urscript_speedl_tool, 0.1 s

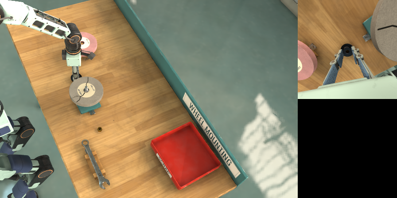R -189 1288 946, 0 100 0, 10 0 -100, 33. Camera 1324, 11 83 54, 99 -13 0

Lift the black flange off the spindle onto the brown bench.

speedl(in_tool([-0.001, 0.006, 0.015, 0.00, 0.00, 0.00]), a=5)
rq_move(255)
